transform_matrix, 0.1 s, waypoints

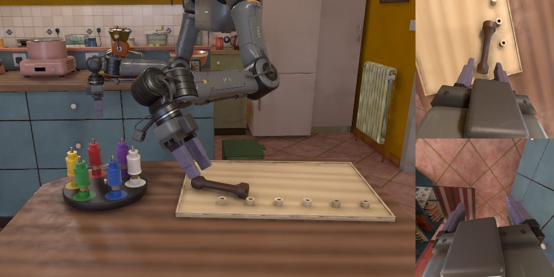R 497 -260 838, 0 0 -100, 0 -100 0, 94. L 289 684 920, -42 37 -83, 66 75 0, 47. Base. Camera 484 1438 1247, -26 -91 -31, -96 28 -1
right matrix: 1.000 0.000 0.000 0.497 0.000 -1.000 0.000 -0.260 0.000 0.000 -1.000 0.838; gripper: 0.094
left matrix: -0.622 0.661 -0.420 0.289 0.548 0.750 0.369 0.684 0.559 -0.001 -0.829 0.920; gripper: 0.047
base: 0.000 0.000 0.000

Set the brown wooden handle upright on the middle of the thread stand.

right matrix: 1.000 0.000 0.000 0.497 0.000 -1.000 0.000 -0.261 0.000 0.000 -1.000 0.837
left matrix: -0.624 0.661 -0.418 0.288 0.550 0.751 0.365 0.683 0.555 -0.002 -0.832 0.888; gripper: 0.019
